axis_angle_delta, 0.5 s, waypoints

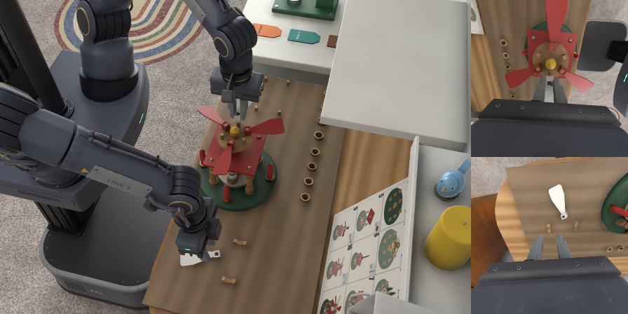R 474 -293 155, 13 0 -99, 0 100 0, 26. L 462 27 230, 1 -1 -100, -100 4 -1, 14. Base. Camera 672 -711 1106, -17 56 -81, 97 25 -3

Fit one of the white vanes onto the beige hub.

right position: 0.0 0.0 0.0
left position: 0.0 0.0 -0.9; rotation: 0.20 0.72 -0.66 0.8; gripper: 0.9
base: 0.0 0.0 0.0
